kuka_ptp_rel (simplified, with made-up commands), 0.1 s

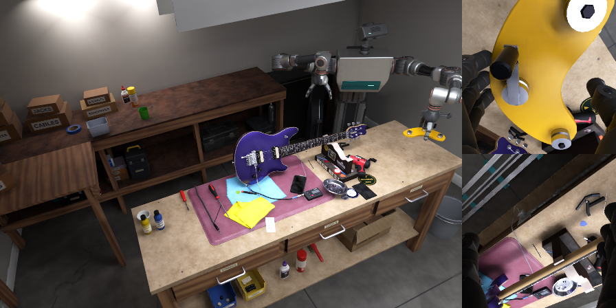R joints 118 64 -86 131 119 -103 -19, 430 -313 339, 0 0 -100, 0 100 0, 126, tips 0 -75 145, 23 74 147, 0 74 147, -23 74 147. L joints 102 33 -100 57 -80 93 9, 683 279 246, 0 0 -100, 97 -24 0, 102, tips 0 62 145, 23 -54 146, 0 -58 147, -23 -56 147. Torso joints 773. Base. Camera 2368 -486 1331, -78 -18 -60, -17 98 -7

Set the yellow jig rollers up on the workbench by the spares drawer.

R: PTP_REL {A1 0.01, A2 0.08, A3 0.01, A4 0.03, A5 0.00, A6 -0.01, A7 -0.05}
L: PTP_REL {A1 -1.27, A2 1.82, A3 -0.38, A4 3.34, A5 -0.67, A6 -1.86, A7 6.68}
L: GRIP(86.9)
